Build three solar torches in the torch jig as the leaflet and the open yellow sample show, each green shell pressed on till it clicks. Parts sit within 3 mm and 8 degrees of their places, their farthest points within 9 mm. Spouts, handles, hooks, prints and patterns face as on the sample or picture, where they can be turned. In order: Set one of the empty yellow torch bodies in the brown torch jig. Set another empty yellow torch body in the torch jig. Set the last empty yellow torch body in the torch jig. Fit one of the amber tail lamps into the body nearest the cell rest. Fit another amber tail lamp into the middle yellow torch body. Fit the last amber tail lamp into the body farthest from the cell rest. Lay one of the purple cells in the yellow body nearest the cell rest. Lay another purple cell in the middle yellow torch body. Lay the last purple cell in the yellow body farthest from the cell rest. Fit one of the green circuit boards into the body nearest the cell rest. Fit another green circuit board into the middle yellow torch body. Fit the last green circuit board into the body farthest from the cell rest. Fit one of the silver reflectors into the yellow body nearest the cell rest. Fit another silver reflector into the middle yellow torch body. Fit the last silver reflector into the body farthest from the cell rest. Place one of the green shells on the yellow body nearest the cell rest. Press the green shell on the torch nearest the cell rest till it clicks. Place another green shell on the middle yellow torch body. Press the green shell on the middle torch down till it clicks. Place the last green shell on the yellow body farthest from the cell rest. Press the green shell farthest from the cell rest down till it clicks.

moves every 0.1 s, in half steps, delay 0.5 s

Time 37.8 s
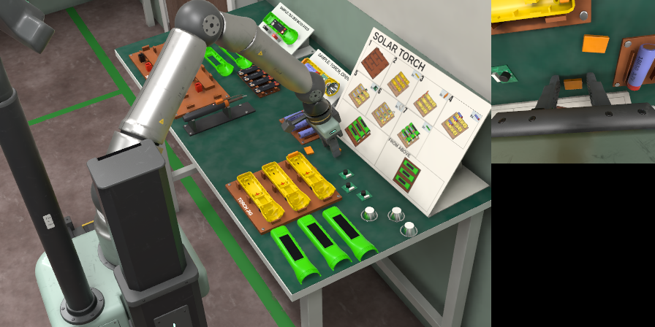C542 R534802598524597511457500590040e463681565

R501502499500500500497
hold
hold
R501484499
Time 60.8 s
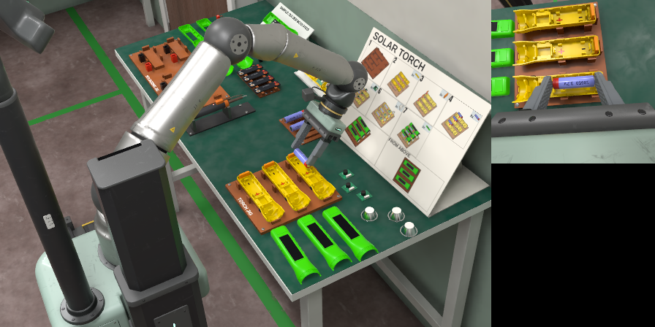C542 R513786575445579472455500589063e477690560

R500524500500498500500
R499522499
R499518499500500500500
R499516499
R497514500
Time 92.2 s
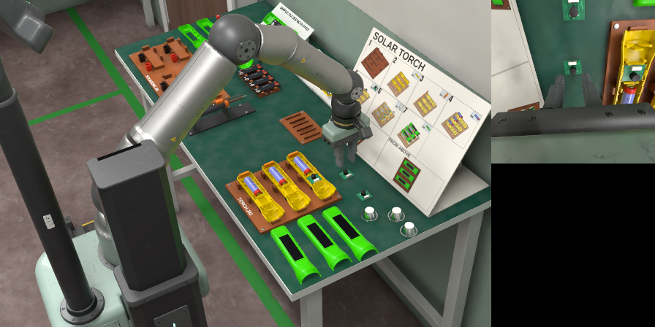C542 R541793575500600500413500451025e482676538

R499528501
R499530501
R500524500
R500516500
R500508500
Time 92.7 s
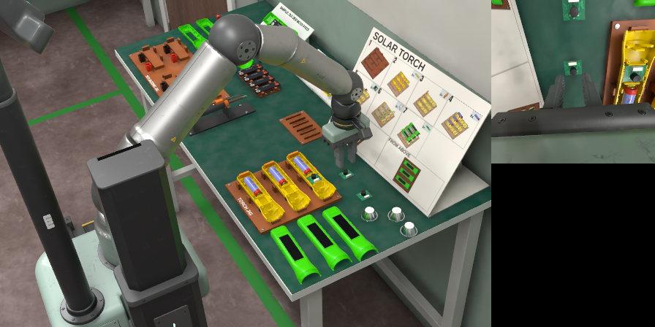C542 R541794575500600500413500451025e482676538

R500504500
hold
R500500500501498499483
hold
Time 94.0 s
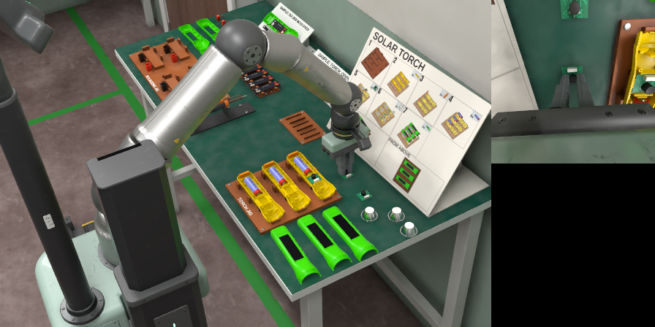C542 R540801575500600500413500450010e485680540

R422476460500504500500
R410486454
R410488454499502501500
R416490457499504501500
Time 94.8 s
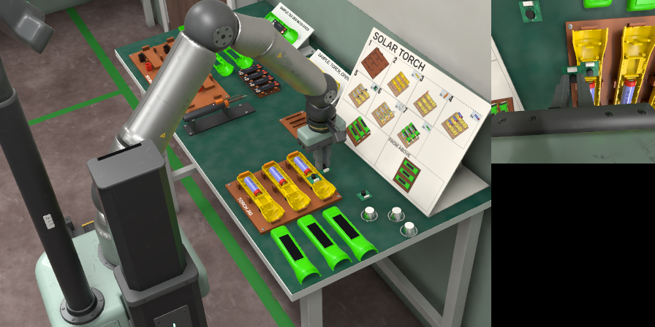C542 R521788565501600501412501452010e468661531

R490512496
R499510499
R500506500
hold
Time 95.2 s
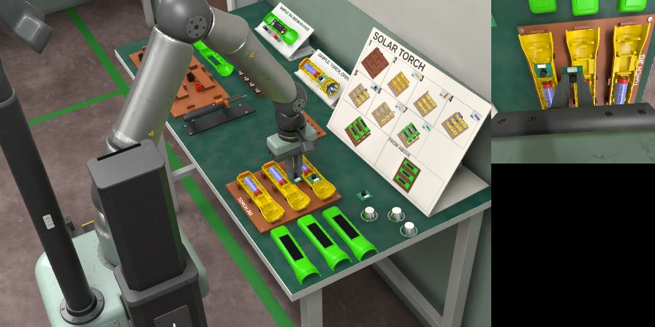C542 R506786558501600500411501454010e461655528

hold
hold
R500510500
R500520500500498500500
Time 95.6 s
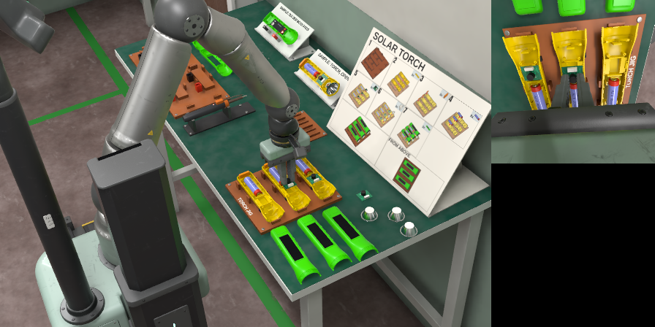C542 R503788556500600500411500455010e460655528

R500522500
R501516501
R500510500
R500506500
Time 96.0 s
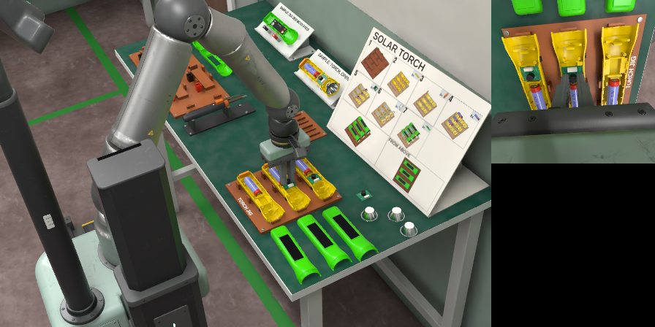C542 R503789556500600500411500455010e461656528

hold
hold
hold
R501500499500500500507
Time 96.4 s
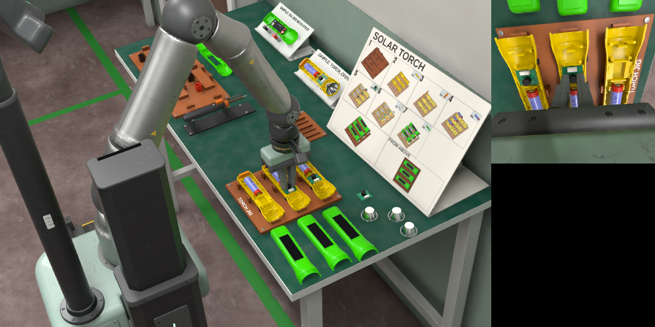C542 R503793556500600500411500454010e463657530

hold
hold
hold
hold
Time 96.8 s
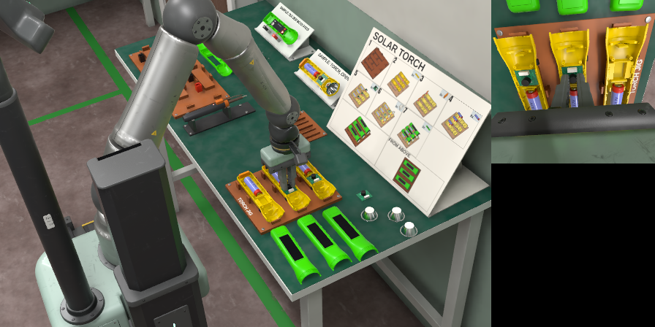C542 R503793556500600500411500454010e463658530

hold
R500486500
R504470501
R524468498
R549474498500500500508
R576490496
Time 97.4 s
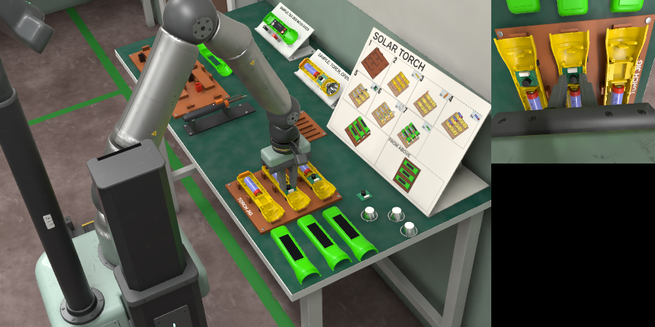C542 R504793556500600500411500454017e464658530

R595504497
R605510496
R605510496501502499500
R600510497
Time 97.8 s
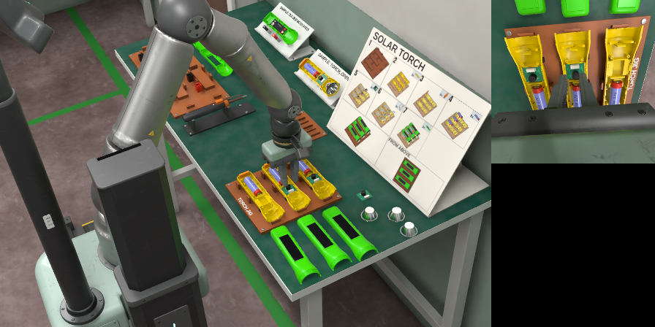C542 R506788556500600500411500454017e462656528

R592508497
R574508496
R551512497
R528514500
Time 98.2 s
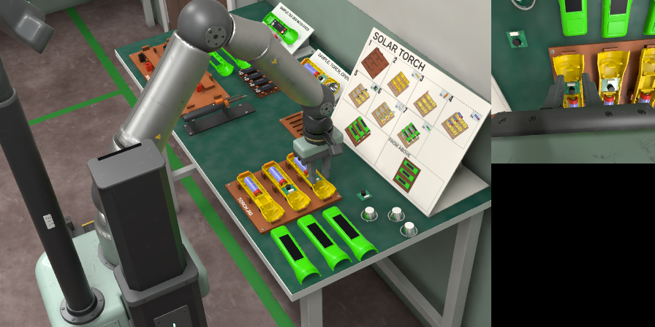C542 R525788555500600500411500454025e471662528

R513514501
R504510501
R500506500
hold
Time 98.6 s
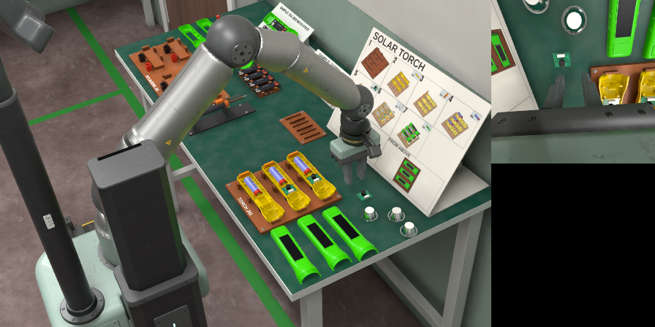C542 R545790555500600500411500455025e483671528

hold
R500500500
hold
R500502500
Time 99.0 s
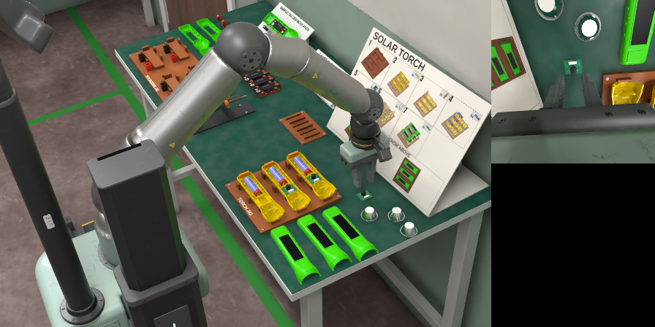C542 R550793555500600500411501455025e486675528

R500512500
R500522500
R499528501
R500528503
R499522501
R500516500
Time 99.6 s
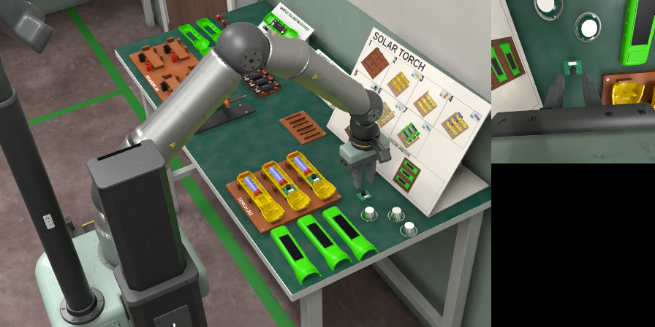C542 R549793555501600500411501455025e486675528

R500508500
R500504500
hold
R500500500499500501483
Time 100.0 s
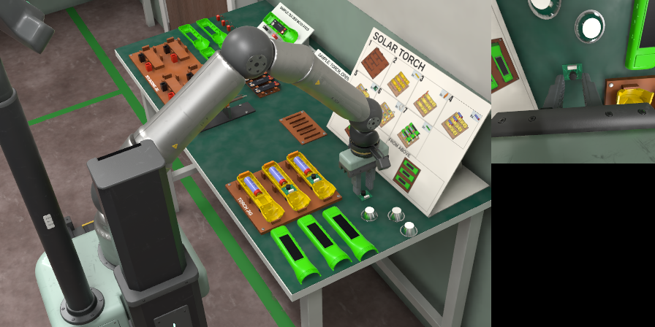C542 R549799555500600500411500455025e488678529

hold
R500500500500500500500
hold
hold
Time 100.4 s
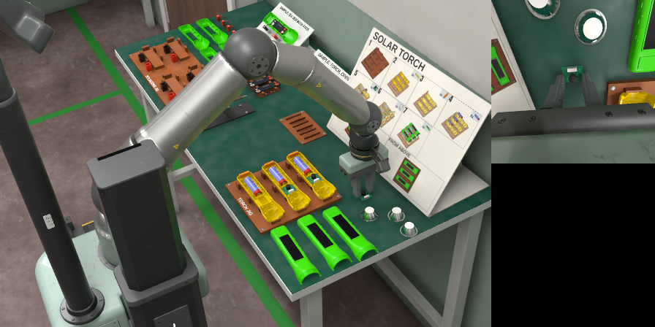C542 R549801555501600500411501455025e489679530

hold
R500486500
R497470500
R484454499
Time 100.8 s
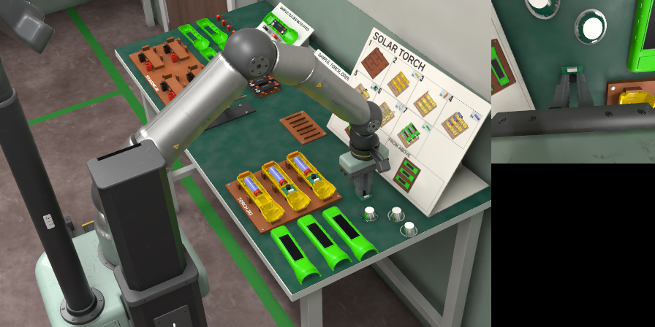C542 R549801555500600500411500455010e489679530

R467446496
R439458494
R414478491
R404490490
R402492488
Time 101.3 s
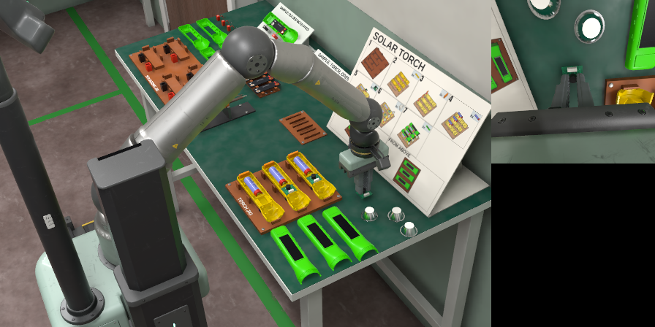C542 R549798555500600500411500455010e488677529

R401494490
R399492488
R401492490
R402492488
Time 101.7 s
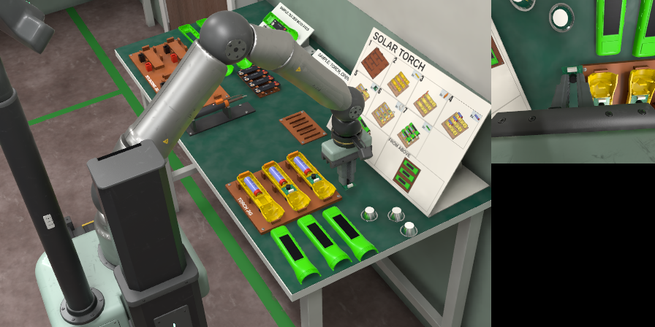C542 R536789553501600500411500455010e478667527

R408494488
R416494491
R436498494
R456504496
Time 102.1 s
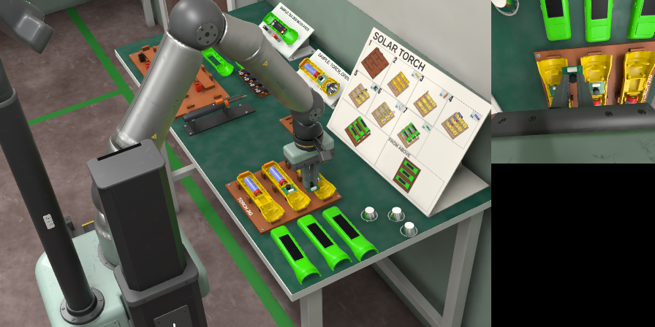C542 R514788551501600500411501455010e465657525

R476510496
R490512499
R497510500
R500506500
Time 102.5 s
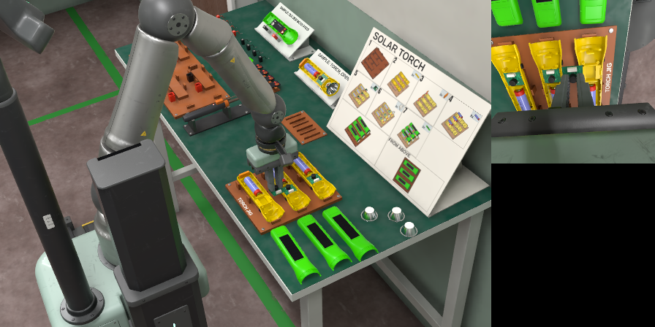C542 R494786549501600500411501455010e453650523

hold
hold
hold
R501510501
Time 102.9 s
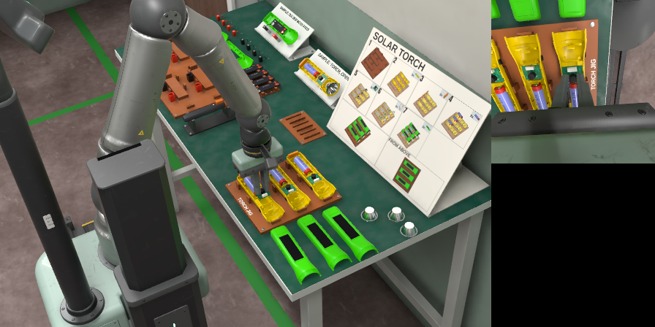C542 R487788548500600500411500455010e451650523

R501520501
R501520501
R500516500
R500512500
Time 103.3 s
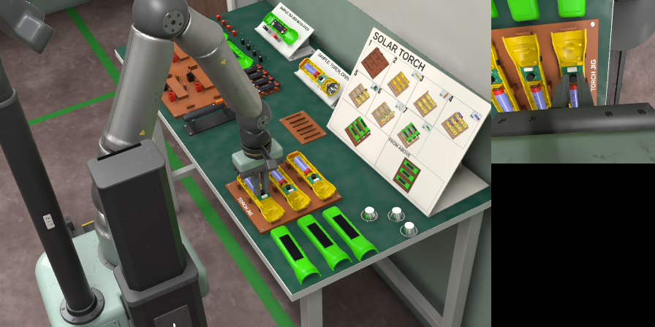C542 R487788548500600500411500455010e452650523

hold
hold
hold
R501502499500500500507
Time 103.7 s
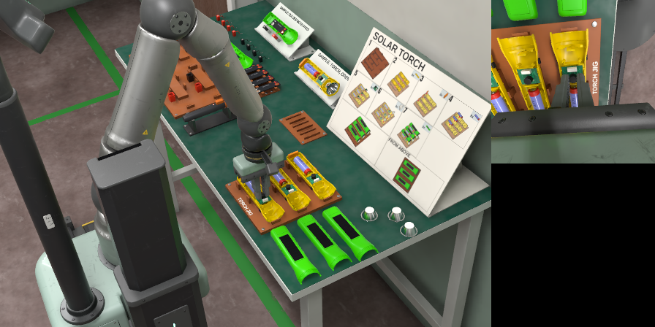C542 R487792548500600500411500455010e454652525

hold
hold
hold
R500486500
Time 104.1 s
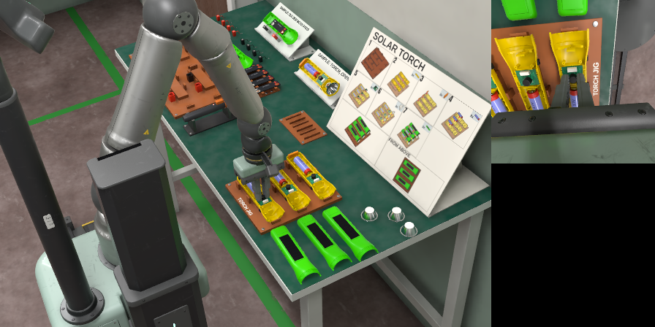C542 R487793548500600500411500455010e456652526

R503472500
R521466496
R545472491500500500528
R571486485
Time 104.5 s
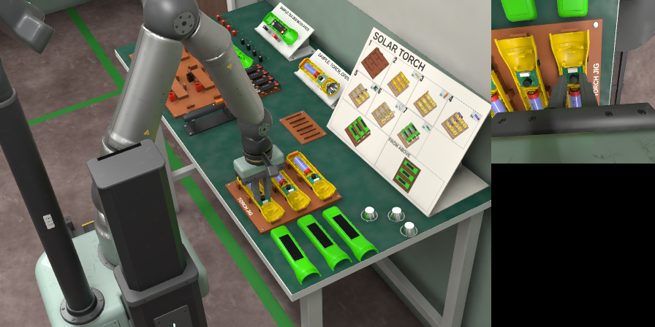C542 R488793548500600500411500455017e456653526

R589502481499500499500
R599508479
R599508479
R599508479
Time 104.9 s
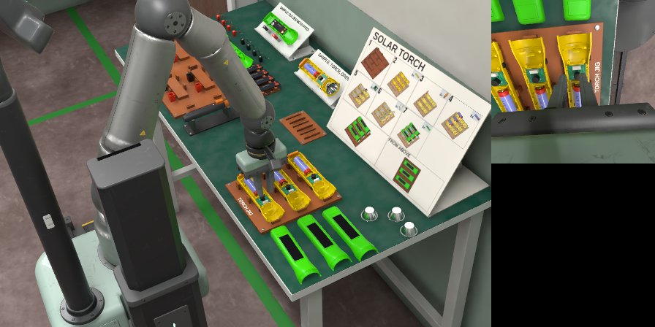C542 R491788547500600500411500455018e453651523

R599508479499500499500
R599508479
R599508479499500499500
R595508480
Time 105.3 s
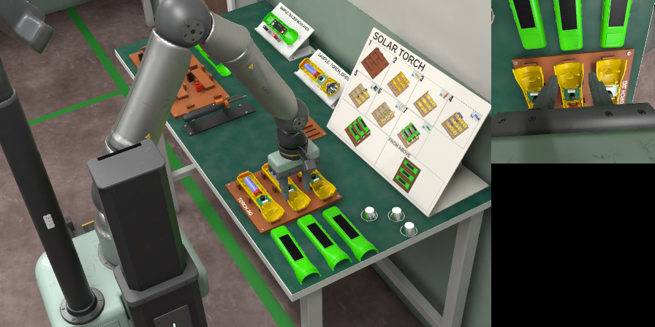C542 R511787543501600499411500455045e461654522

R585508482499500499500
R565508485
R544510492
R524512495
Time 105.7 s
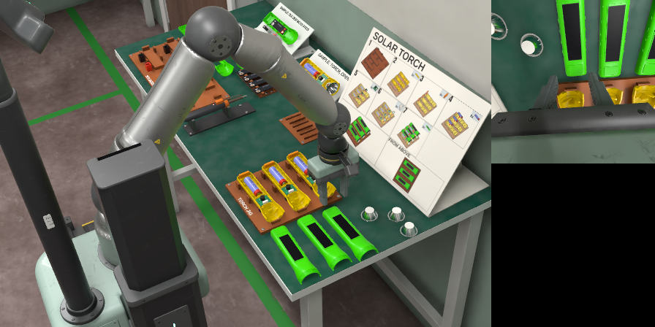C542 R533789539501600499411500455045e474662521

R510514498
R503510500
R500506500
hold
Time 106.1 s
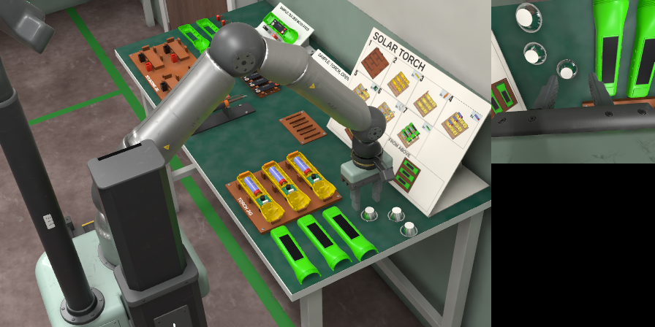C542 R549791535501600498411500455045e484670520

hold
hold
R501512501500500500506
R500524503
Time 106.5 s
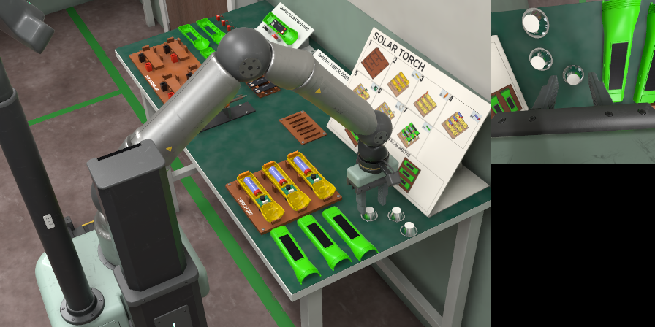C542 R552794534501600498411500455045e487673520

R499532501
R499532499
R500526500
R501516501
R500508500
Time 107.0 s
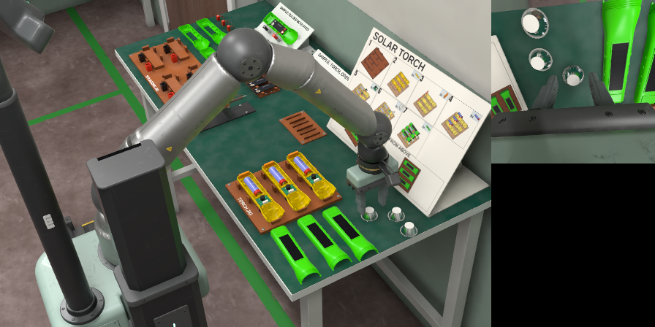C542 R552795534501600498411500455051e488674520

R500504500
R500502500
R500502500500500500485
hold
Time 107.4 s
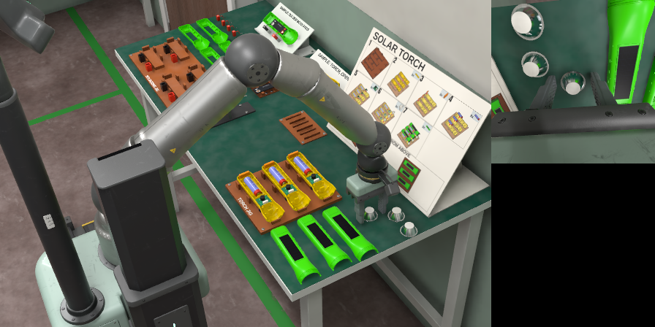C542 R552801535501600498411500455051e490677521

hold
hold
hold
hold
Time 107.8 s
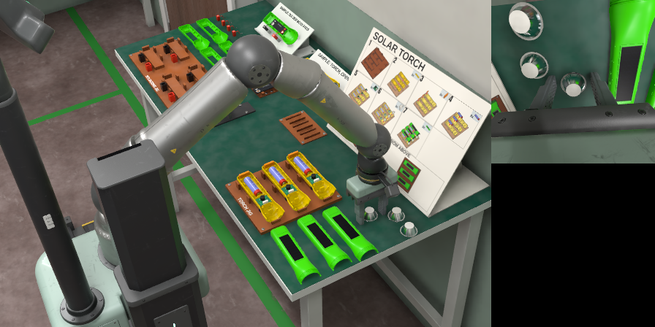C542 R552802535501600498411500455051e491678521

R500488500
R499470501
R490448507503500500500
R478440520506500503500
R457454542511500506500
R437476562517500508500
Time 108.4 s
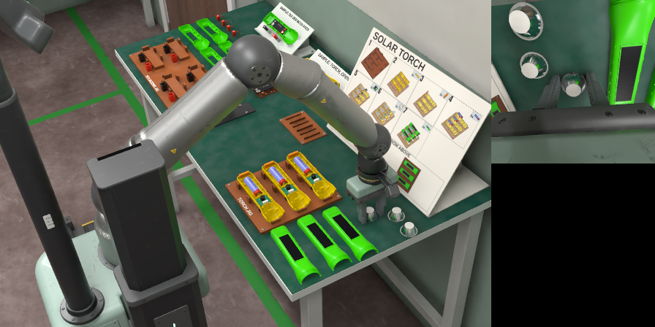C542 R552802535501600498411500455039e491678521

R426490570520500511500
R425494574521500512500
R429494570520500511500
R433494563519500510500
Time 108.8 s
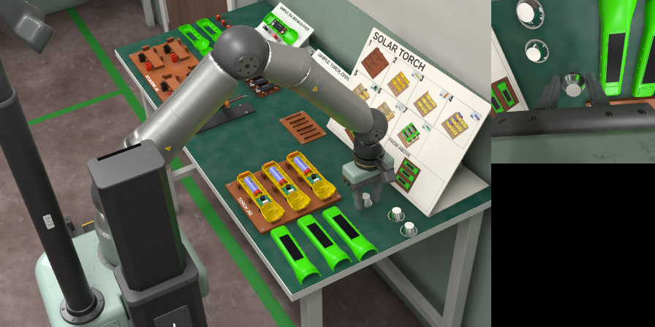C542 R548791538500600501411500455039e486672519

R444496554517500508500
R455498543514500508500
R468506530510500507500
R480514520506500503500
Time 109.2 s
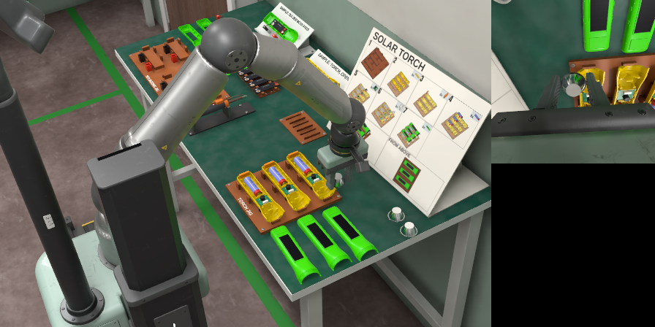C542 R532789554492598516411500455039e480666517

R492518509
R497518503
R500516500
R500512500
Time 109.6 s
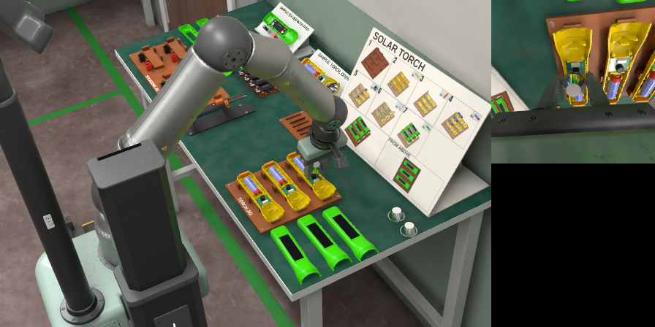C542 R520788565486595527411500455039e479664516

hold
hold
R500490500
R501478496494500497500
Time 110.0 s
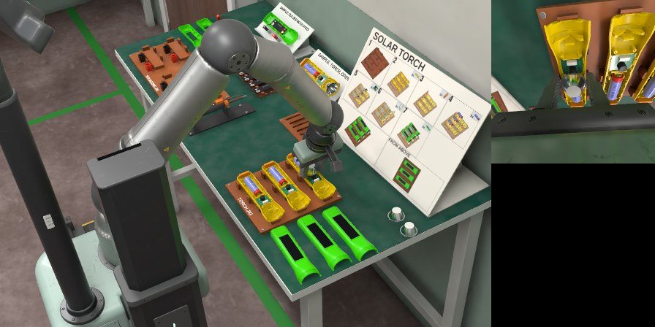C542 R519792567486595529411500455039e480666516

R505474486476498488500
R512478476456498479500
R515484473446500472500
R517490469443502470500
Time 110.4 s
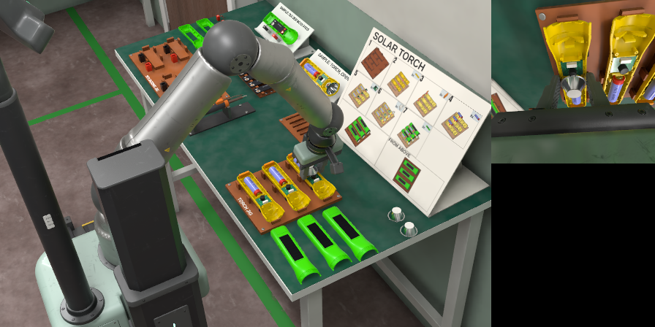C542 R518793567486595529411500455039e481667516

R518492467440500470500
R519492466439500468500
R518492467439500468500
R517492469439500468500
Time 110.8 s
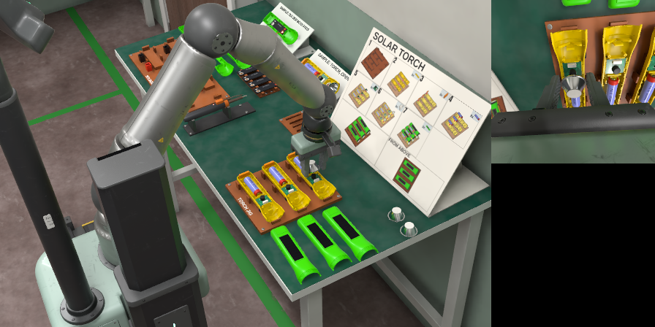C542 R520788563496600507411500454039e473662525

R518492470443500470500
R517494474450500474500
R510500481466500481500
R506504491480498489500
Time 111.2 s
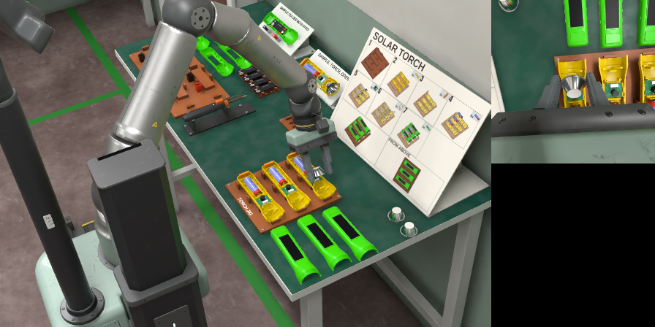C542 R524786555518591464411500455039e460664547

R503504494
R501506499
hold
hold
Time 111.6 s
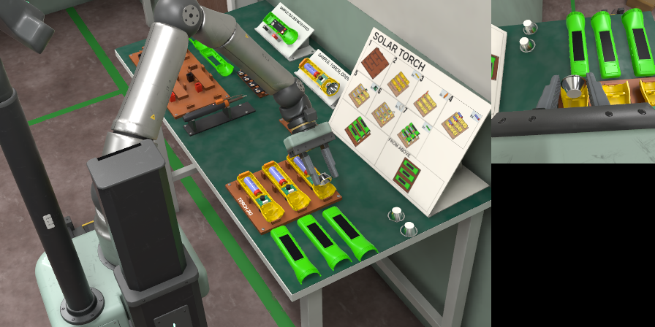C542 R527785549534565432411500455039e452676567

hold
R499512501499502499500
R499524501499504499500
R499526501
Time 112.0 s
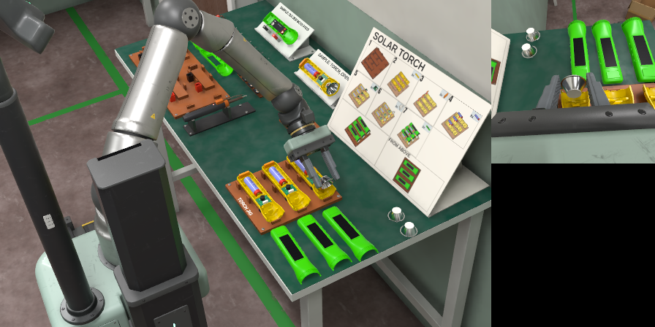C542 R528786549537560429411500454039e451681572

R500522500
R500514500
R500506500497500500500
R499500501483500492500
R499500504470500485500
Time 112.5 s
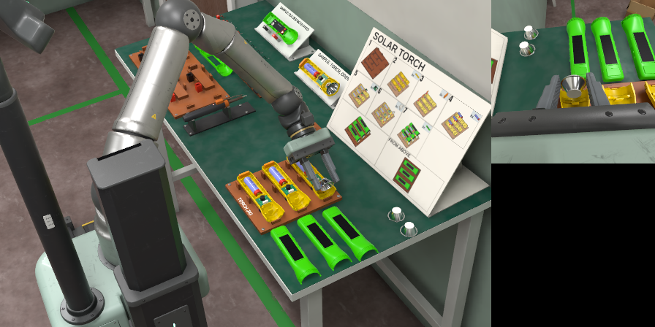C542 R527789549536560428410500455039e452684573

R499500504477500489500
hold
hold
hold
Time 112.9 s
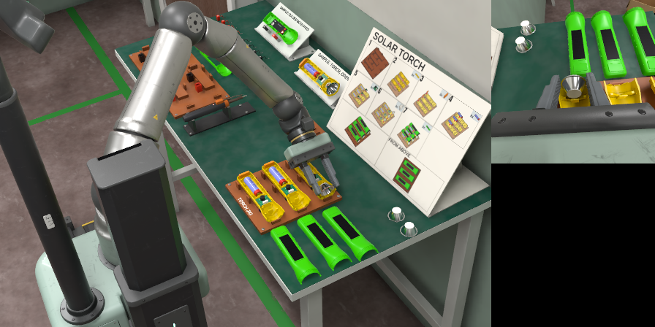C542 R527792549536559428410500456039e452686575

R500500500500500500505
hold
hold
hold
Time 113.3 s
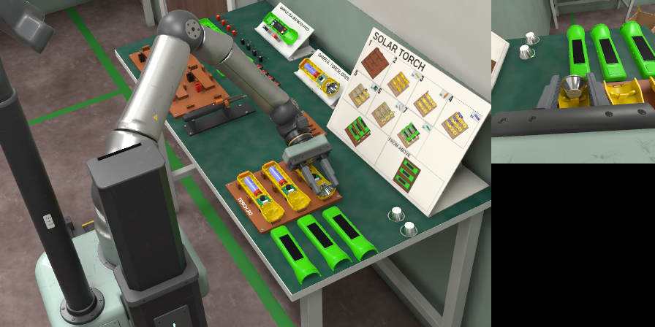C542 R527792549540545420410500456039e449695581

R500498500
R500484500
R504470499504500501500
R524470490517500508500
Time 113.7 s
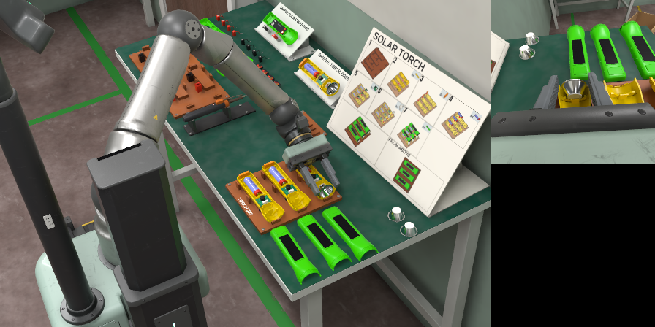C542 R527792549540545420410500456044e449695581

R546478478531500517508
R566496470547500523500
R580510467558500529500
R589514464560500530500e600456374
R591514464561498529500e596478379
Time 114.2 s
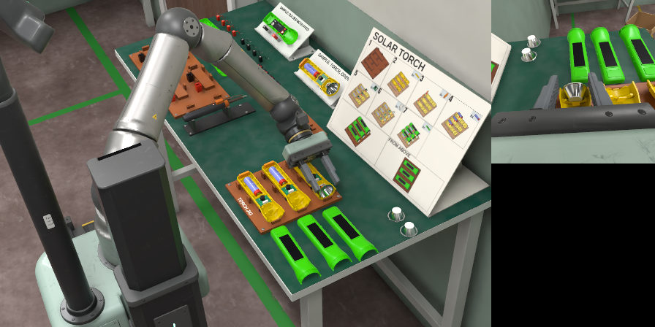C542 R528788549539546420410500456044e449692580

R586514466560498528500e592498383
R579514468555498526500e590514379
R565514474547498523500e578526392
R549514481536500518500e560532413
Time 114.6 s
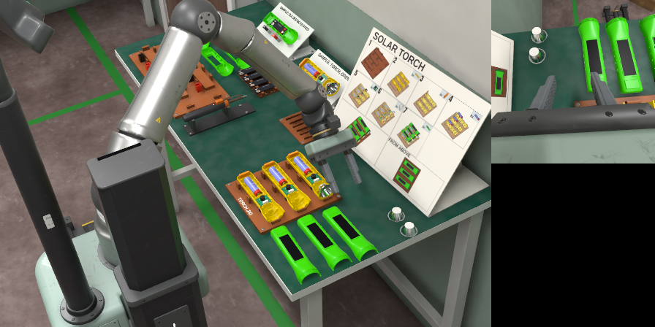C542 R544787542526579445410499456052e470676554

R528516491521500510500e538526447
R513516496510500504500e520516477
R503512500504500501500
R500508500
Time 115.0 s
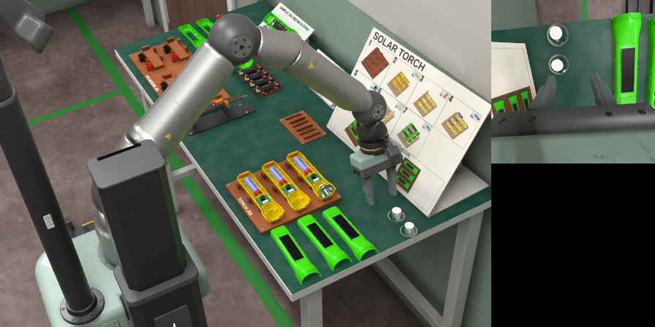C542 R562790535508598483411500455052e488678529

R500504500
R500502500
hold
hold
